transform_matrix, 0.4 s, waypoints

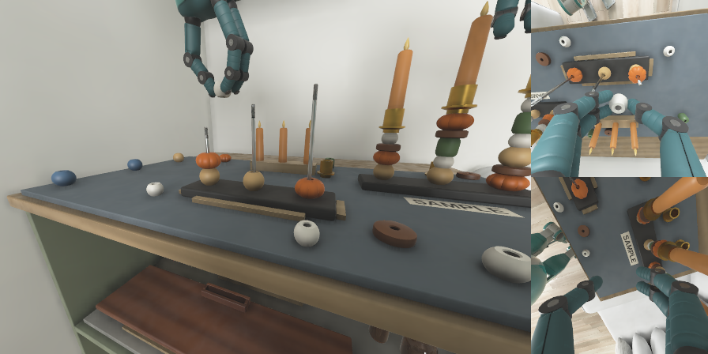R 386 -297 253, 1 -1 -100, 75 -66 1, 46, tips 0 -32 146, 12 31 147, -12 31 147. L 492 41 197, 10 -12 -99, 53 85 -5, 18, tips 0 19 145, 12 -17 146, -12 -16 146. Base. Head -4 16. Camera 185 -7 132, 96 -7 -27, -7 -100 0
right matrix: 0.661 0.750 0.009 0.386 0.750 -0.661 -0.012 -0.297 -0.003 0.015 -1.000 0.253; gripper: 0.046; thumb: 0.000 -0.032 0.146; index: 0.012 0.031 0.147; middle: -0.012 0.031 0.147
left matrix: -0.842 0.530 0.100 0.492 0.519 0.846 -0.122 0.041 -0.149 -0.051 -0.988 0.197; gripper: 0.018; thumb: 0.000 0.019 0.145; index: 0.012 -0.017 0.146; middle: -0.012 -0.016 0.146
base: 0.000 0.000 0.000
head: -0.069 0.273

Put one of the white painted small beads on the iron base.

right matrix: 0.661 0.750 0.009 0.386 0.750 -0.661 -0.011 -0.297 -0.002 0.014 -1.000 0.253; gripper: 0.047; thumb: 0.000 -0.033 0.146
left matrix: -0.844 0.527 0.099 0.475 0.515 0.849 -0.122 -0.004 -0.148 -0.052 -0.988 0.205; gripper: 0.003; thumb: 0.000 0.010 0.142; index: 0.012 -0.010 0.144; middle: -0.012 -0.010 0.144
